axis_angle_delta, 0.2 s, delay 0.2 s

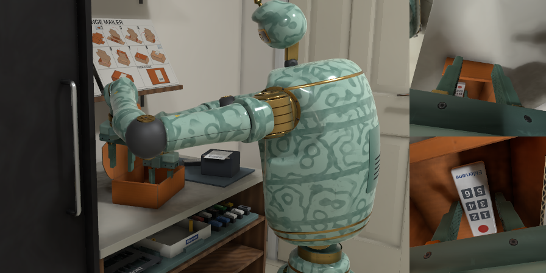R 537 -36 18, 0 -1 -100, -100 -9 0, 50. L 520 231 161, 12 -18 -98, 99 10 11, 44. Base. Camera -242 1448 544, 38 -90 -21, -92 -39 1

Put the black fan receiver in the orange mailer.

right position: 0.0 -0.1 2.1
left position: 0.0 0.0 0.0
base: 0.0 0.0 0.0
